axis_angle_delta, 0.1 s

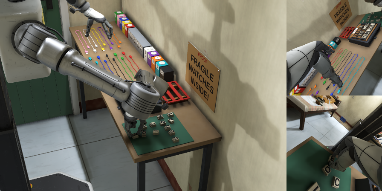R 429 -212 19, -3 0 -100, -100 -7 3, 8, tips 16 33 134, 17 67 135, 7 47 76, -11 44 68. L 425 359 238, 0 0 -100, -91 42 0, 104, tips 9 10 133, 25 -112 135, 6 -113 135, -11 -113 131. Base. Camera 38 -1388 1048, 29 78 -56, 94 -34 0

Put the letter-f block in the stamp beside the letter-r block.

right position: 0.0 0.0 0.2; gripper: 0.0; thumb: 0.1 0.7 -0.2; index: 0.1 -0.6 -0.2; middle: 0.0 0.0 -0.3; ring: 0.0 0.0 -0.3
left position: 0.0 0.0 0.0; rotation: 1.00 -0.08 -0.02 0.1
base: 0.0 0.0 0.0
